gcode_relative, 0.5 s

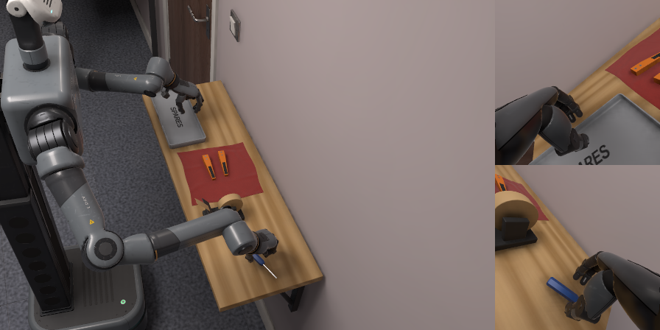R 593 -388 903, 0 0 -100, 89 45 0, 44, tips 17 17 123, 26 77 125, 6 77 124, -13 41 67. L 490 251 933, 0 0 -100, -100 -9 0, 32, tips 17 -22 123, 26 -71 125, 6 -71 125, -13 -40 66. Base. Camera 254 -1188 2254, 22 63 -74, 97 -24 7

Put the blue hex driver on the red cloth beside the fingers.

T1 G91 G1 X-0.5 Y-1.4 Z-12.9 A0.0 B0.0 C-0.5 S44.0
